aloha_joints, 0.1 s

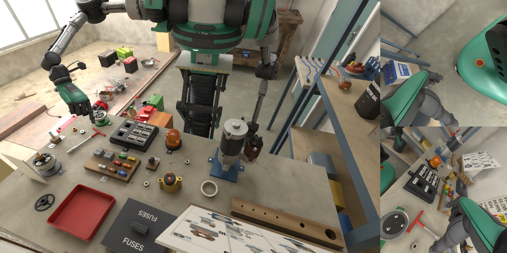R joints 67 88 -85 92 127 -50 -91, 428 -428 970, 21 -7 -97, 33 95 0, 71, tips 15 -12 123, 15 105 124, 6 44 74, -10 40 66, -21 39 60. L joints -20 23 -25 51 21 -15 12, 51 312 489, -48 2 -88, -88 1 48, 96, tips 15 12 123, 21 -106 124, 4 -106 125, -13 -107 122, -28 -104 102. Torso joints 363. Base. Camera 877 100 1447, -70 -13 -70, -20 98 1
[-0.340, 0.405, -0.437, 0.881, 0.373, -0.264, 0.202, 1.00, 0.015, 0.012, 0.123, 0.021, -0.106, 0.124, 0.004, -0.106, 0.125, -0.013, -0.107, 0.122, -0.028, -0.104, 0.102, 1.164, 1.533, -1.475, 1.605, 2.221, -0.879, -1.587, 0.74, 0.015, -0.012, 0.123, 0.015, 0.105, 0.124, 0.006, 0.044, 0.074, -0.010, 0.040, 0.066, -0.021, 0.039, 0.060, 0.363, 0.000, 0.000, 0.000]

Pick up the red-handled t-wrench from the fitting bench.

[-0.340, 0.405, -0.437, 0.881, 0.373, -0.264, 0.202, 1.00, 0.015, 0.012, 0.123, 0.021, -0.106, 0.124, 0.004, -0.106, 0.125, -0.013, -0.107, 0.122, -0.028, -0.104, 0.102, 1.147, 1.511, -1.484, 1.583, 2.226, -0.902, -1.562, 0.74, 0.015, -0.012, 0.123, 0.015, 0.106, 0.123, 0.006, 0.044, 0.074, -0.010, 0.040, 0.066, -0.021, 0.039, 0.060, 0.363, 0.000, 0.000, 0.000]
